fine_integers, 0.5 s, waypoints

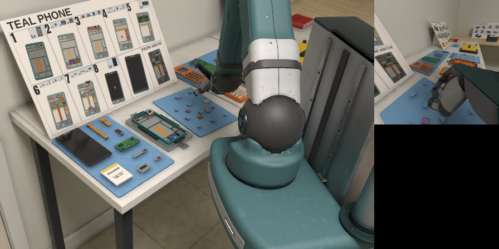R 34 -519 864, 44 -48 -76, -74 -67 0, 3, tips 18 33 106, 18 59 108, 6 43 67. Base. Camera 372 524 1507, -23 -78 -58, -97 24 7
3380,-51891,86369,24731,-10977,9208,313,1828,3306,10607,1816,5900,10811,637,4338,6745,0,0,0

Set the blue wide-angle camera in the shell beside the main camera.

3460,-51843,86366,24730,-10966,9216,16,1817,3411,10504,1896,5563,10637,632,4340,6735,-1647,-32,363
